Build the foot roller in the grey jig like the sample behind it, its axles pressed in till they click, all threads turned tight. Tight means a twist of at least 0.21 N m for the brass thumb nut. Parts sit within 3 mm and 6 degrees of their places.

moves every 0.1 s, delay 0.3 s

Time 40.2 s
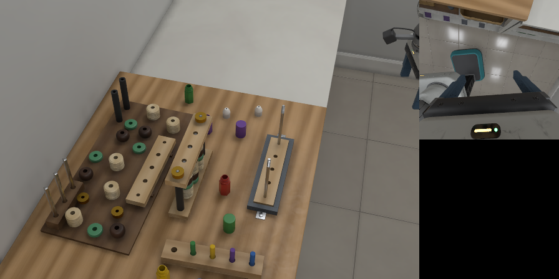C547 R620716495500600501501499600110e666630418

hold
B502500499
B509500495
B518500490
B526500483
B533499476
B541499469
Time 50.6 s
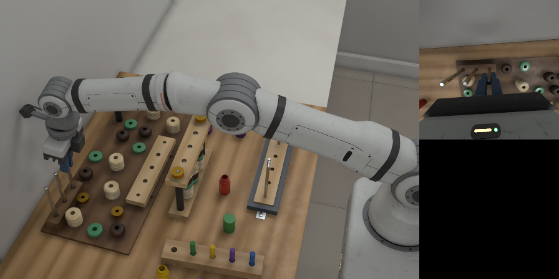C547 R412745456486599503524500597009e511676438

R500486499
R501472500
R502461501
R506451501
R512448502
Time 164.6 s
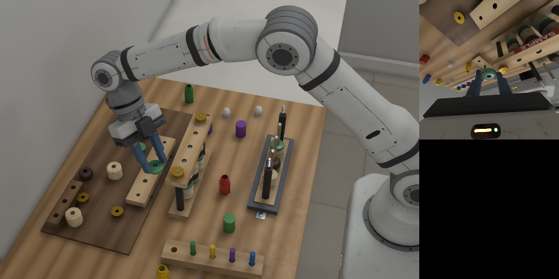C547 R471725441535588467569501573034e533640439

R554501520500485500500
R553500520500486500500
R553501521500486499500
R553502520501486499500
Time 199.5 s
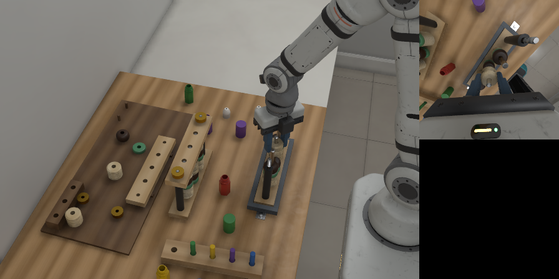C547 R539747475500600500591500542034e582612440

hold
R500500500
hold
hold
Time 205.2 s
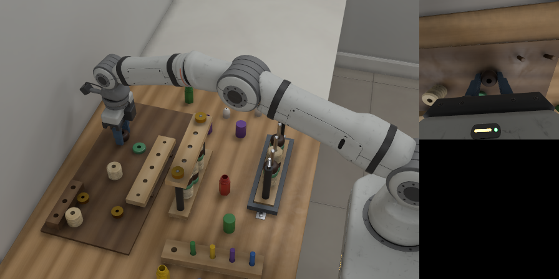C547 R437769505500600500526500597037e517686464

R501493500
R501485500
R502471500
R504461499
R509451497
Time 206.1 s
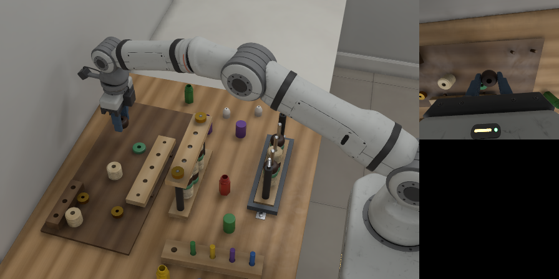C547 R439753505500600500526500597036e520675463

R546469486
R551478484
R554485483
R555492483
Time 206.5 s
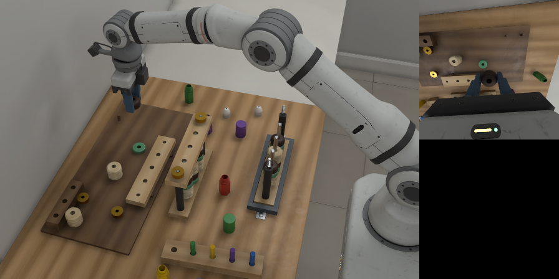C547 R451734501499600500526500597036e531651459

R556497483
R556500483
R556500483
R555499483
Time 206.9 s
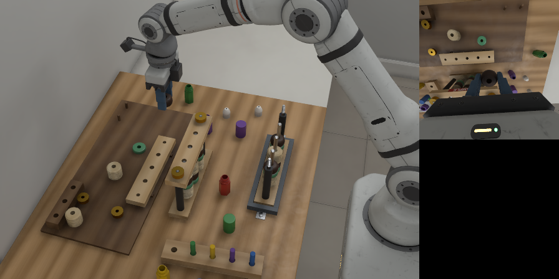C547 R473727494499600500526500597036e548631452

R556499483
R556500483
R555501483
R555503483
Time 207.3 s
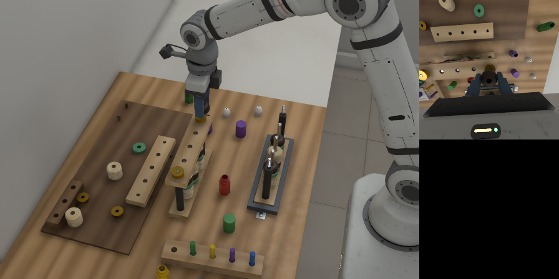C547 R496726487499600500526500597036e564619445

R554506483
R549511485
R541514488
R528513492
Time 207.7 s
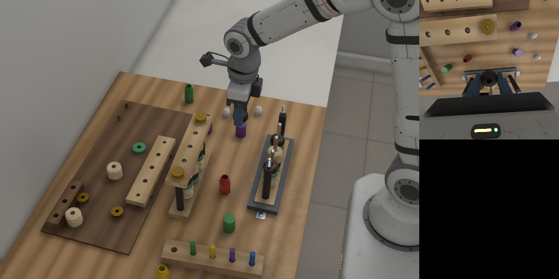C547 R519727480499600500526500597036e580612438

R517509495
R508504497
hold
R500500500
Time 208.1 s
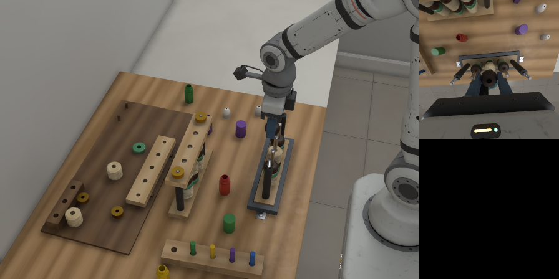C547 R537732475500600500526500597036e589609433

hold
hold
R500503501
R500508501
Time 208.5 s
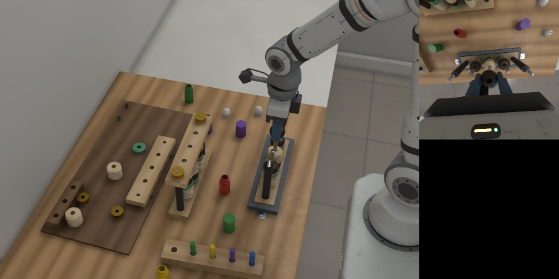C547 R539733475500600500526500597036e590609433

R500513501
R500516500
R500522500
R500526500
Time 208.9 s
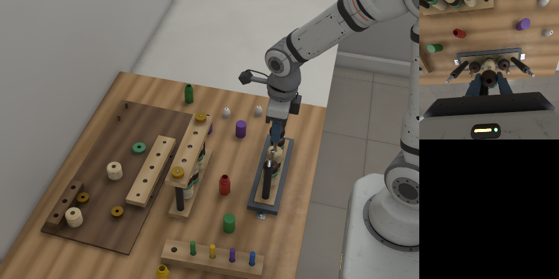C547 R539735475500600500526500597036e589609434

R500522500
R500514500500500500510
R500507500500500500505
hold
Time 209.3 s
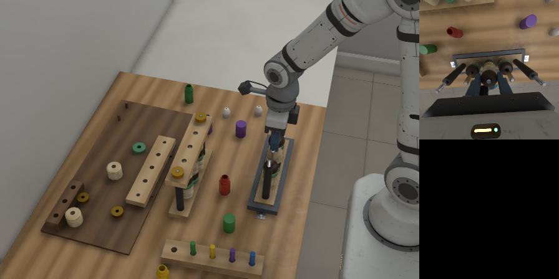C547 R539744475500600500526500597036e583611439

R500500500
hold
hold
hold
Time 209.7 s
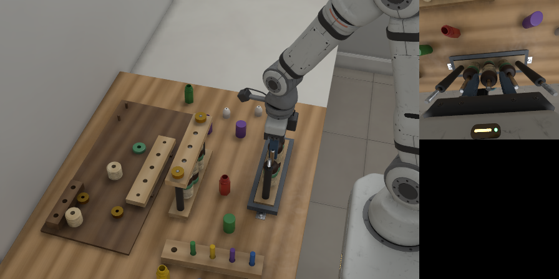C547 R538748475500600500526500597042e580613441

hold
R500494500
R499487500
R498475501
R494465501
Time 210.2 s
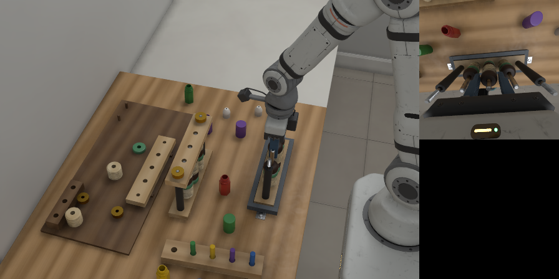C547 R539748475500600500526500597041e580613441

R485459504
R475459506
R462469506
R452482503500500500504
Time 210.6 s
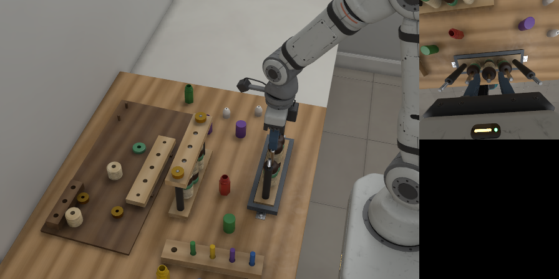C547 R537738475500600500526500597041e586610436

R447495500
R445502498
R445505497
R445506497
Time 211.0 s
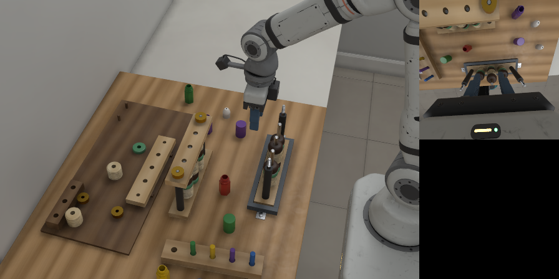C547 R520725477500600500526500597041e581611436

R446506497
R446506497
R445505496
R445505497
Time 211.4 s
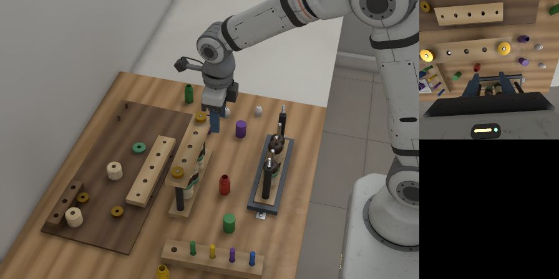C547 R500726476501600500526500597045e568616440

R445506497
R446506497
R446506497
R446507497
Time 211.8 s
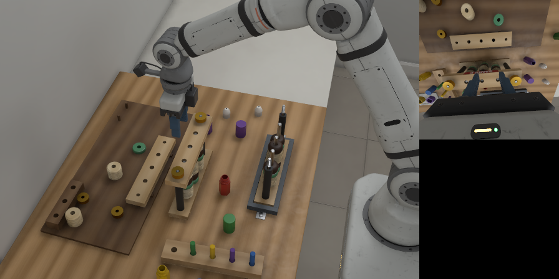C547 R477729474501600500526500597045e552625443

R450513497
R455521497
R465532498
R474541499
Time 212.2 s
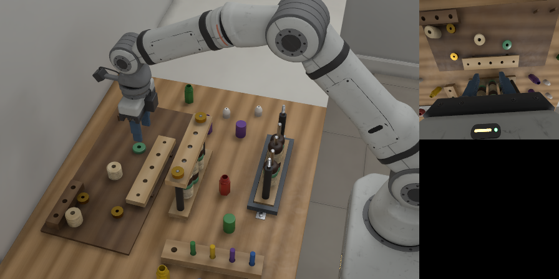C547 R454731473501600500526500597045e536639444

R484544499
R491540499
R496529500
R498518500
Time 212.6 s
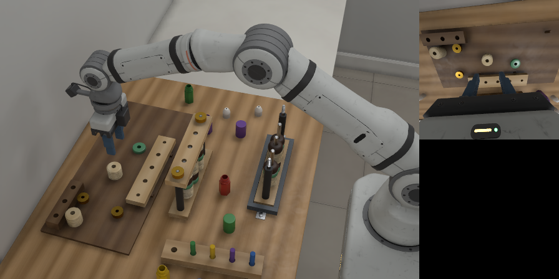C547 R439744472501600500526500597045e523655446

R499507500
hold
hold
hold
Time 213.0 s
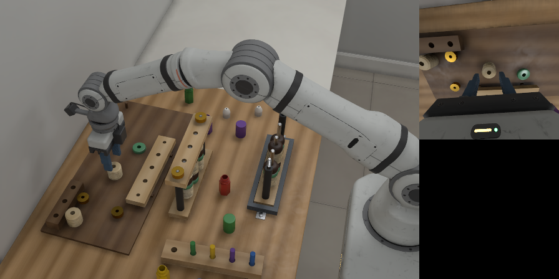C547 R436757472500600500526500597045e519663446

hold
R501503500
R501506500
R500512501
R500515501
R500513500
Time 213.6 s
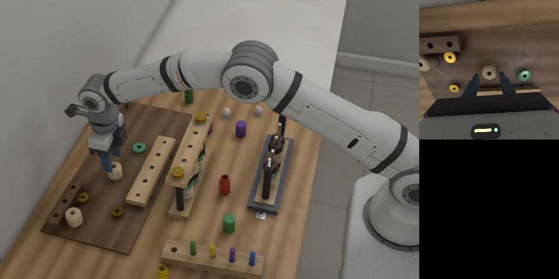C547 R436758472500600500526500597045e519664446

R501508499
hold
R500501500
hold
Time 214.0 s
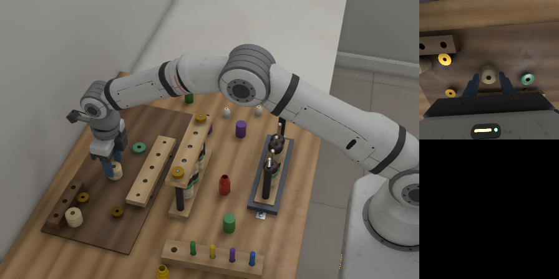C547 R436763472500600500526500597045e517666447

R500500500500500500460
R500500500500500500460
R500500500500500500460
R500499500500500500463
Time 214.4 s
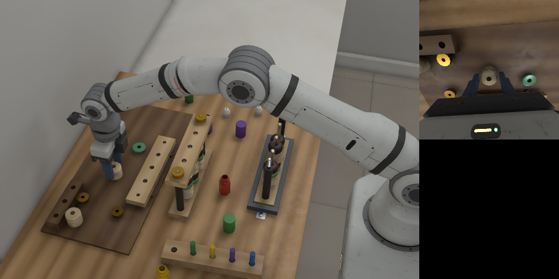C547 R436764472500600500526500597045e517667447

hold
hold
R501500500
hold
hold
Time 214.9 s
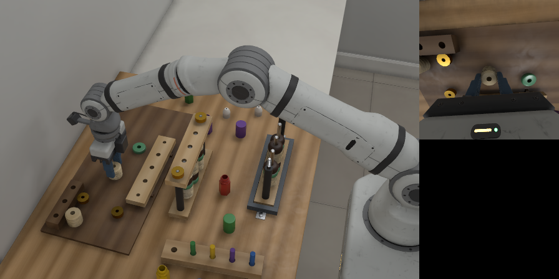C547 R436764472500600500526500597036e517667447

hold
R500493500
R500485500
R501471500
R504460500
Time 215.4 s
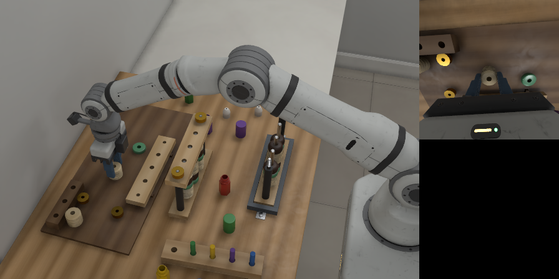C547 R436764472500600500526500597036e517667447

R509450502
R516447503
R524448504
R533453504
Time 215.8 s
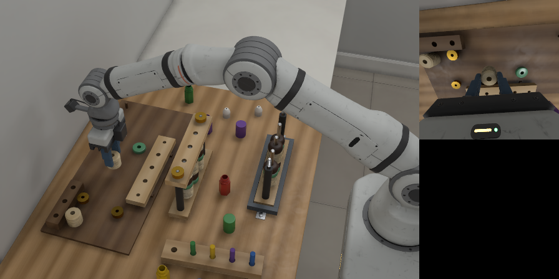C547 R438748472500600500526500597036e522658446

R541461505
R548469507
R553478508
R556486508
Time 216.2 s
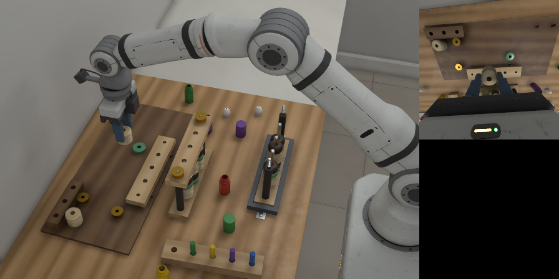C547 R448730474500600500526500597036e530645445

R557493508
R557497509
R558499509
R558500509
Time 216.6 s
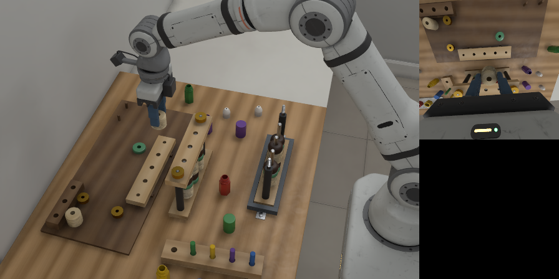C547 R470722477499600500526500597036e548629444

R558500508
R557500508
R557500508
R557500509
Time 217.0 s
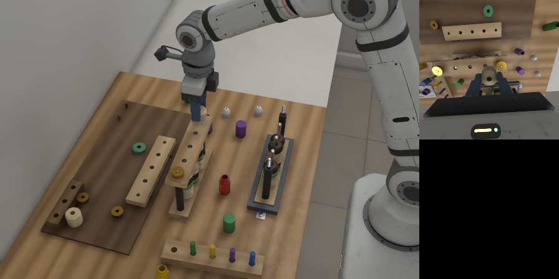C547 R494722481500600500526500597036e564618442

R557503508
R556506506
R550511504
R543514503
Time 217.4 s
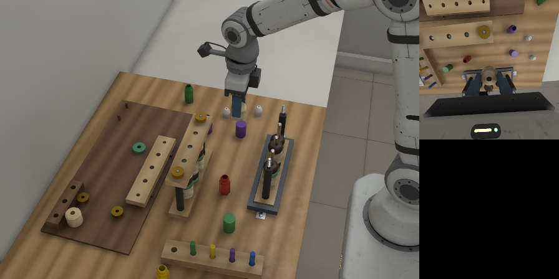C547 R518722485500600500526500597036e579612439

R530513501
R518509500
R508504500
hold
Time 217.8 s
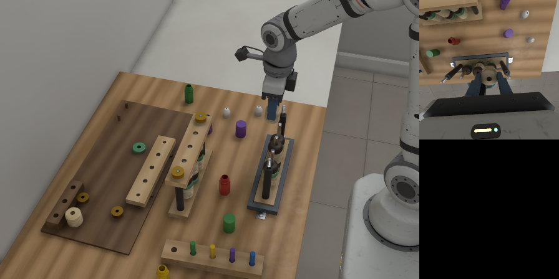C547 R538727486500600500526500597036e589609436

hold
hold
R500503500
R501508500
R501513500
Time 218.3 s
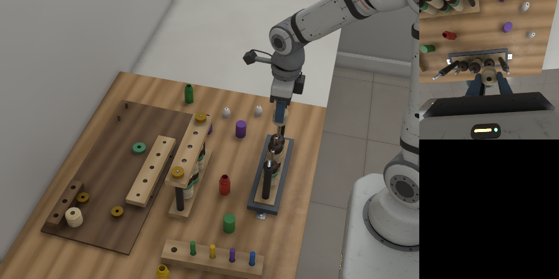C547 R542729486500600500526500597036e591609435

R500516500
R500522500
R500526500
R500522500
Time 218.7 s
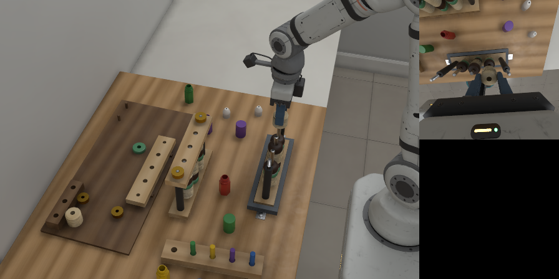C547 R542732486500600500526500597036e589610437

R500514500500501501510
R501506500500501500505
R501501500500500500500
hold
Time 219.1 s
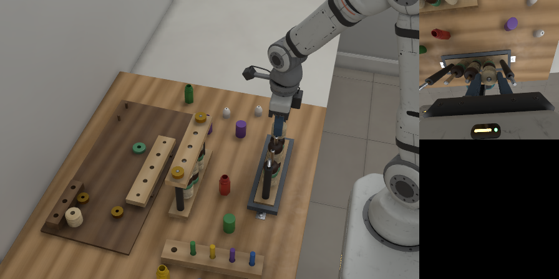C547 R542741486500600500526500597036e584612443

hold
hold
hold
hold
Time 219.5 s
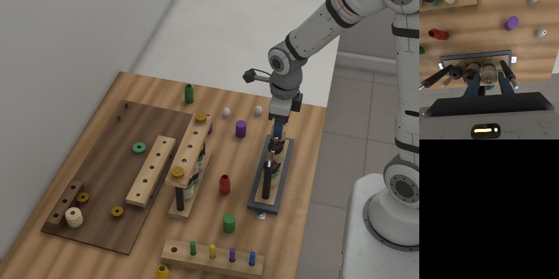C547 R542743486500600500526500596041e583612444

R500494500
R499486500
R497473501
R492462502
R482456504
R471459504
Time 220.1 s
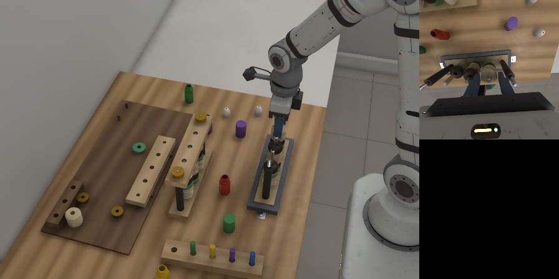C547 R542740486500600500526500596041e584612442

R460473498
R452488490500500500504
R448501482
R448507478
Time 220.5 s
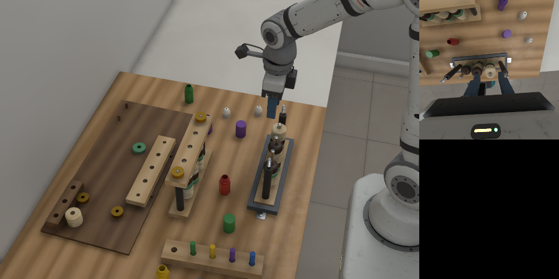C547 R535723488500600500526500596041e589609436

R448509476
R448510476
R448510476
R449510477
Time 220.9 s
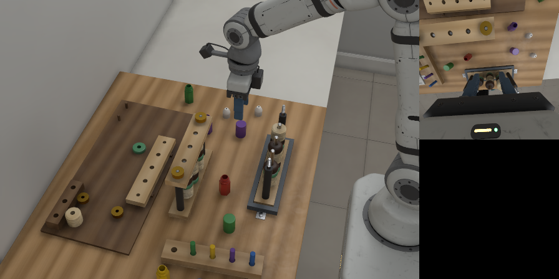C547 R514722481500600500526500596045e579612438

R449509476
R448510476
R448510476
R448510477
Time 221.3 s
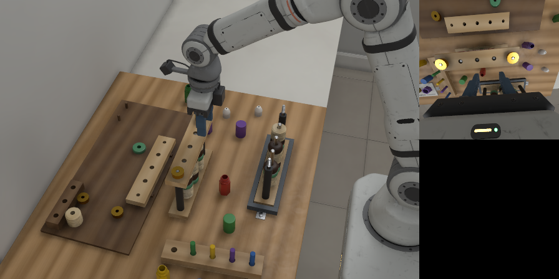C547 R492725471500600500526500596045e565617438

R448509477
R448509476
R448509476
R449509476
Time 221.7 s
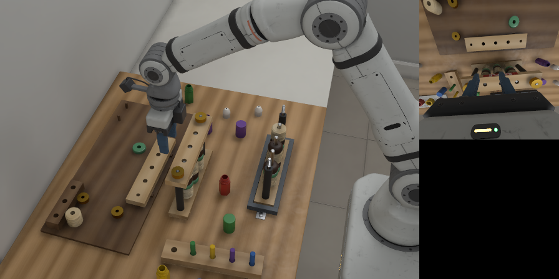C547 R471729461500600500526500596045e549626437

R449509477500500500500
R448510477
R449512477
R451515478
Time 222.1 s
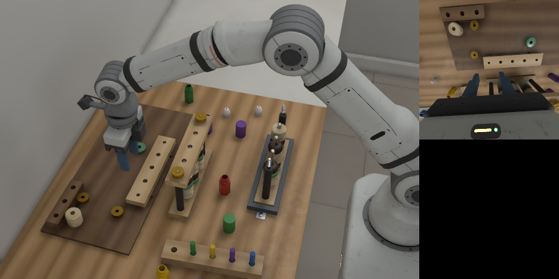C547 R449733450500600500527500596045e533638434

R459521481
R468528485
R477534490
R484537494
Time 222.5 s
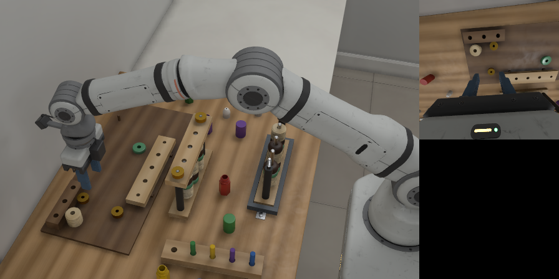C547 R428738441501600500527500596045e518659430

R490531496
R495519498
R498508499
hold
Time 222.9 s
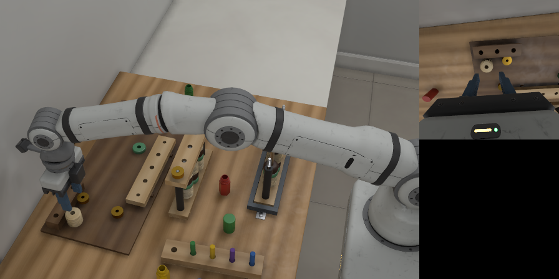C547 R418752436501600500527500596045e509679428

hold
hold
hold
hold
